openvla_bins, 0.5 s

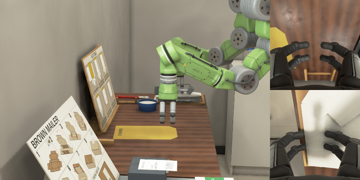R 240 10 2456, 6 97 24, -10 24 -97, 47, tips 19 -33 137, 18 30 135, -18 30 135, -18 -32 136. L 119 118 1634, 0 97 23, -10 23 -97, 24, tips 18 20 131, 18 -20 131, -18 -20 131, -18 20 131. Base. Camera 617, 0 -97 -24

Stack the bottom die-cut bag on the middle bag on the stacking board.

128 124 127 128 128 128 138 128 125 129 128 134 130 128 136 131 128 125 129 128 128 128 128 128 128 49 128 128 128 128 128 128 128 128 128 128 128 128 128 128 128
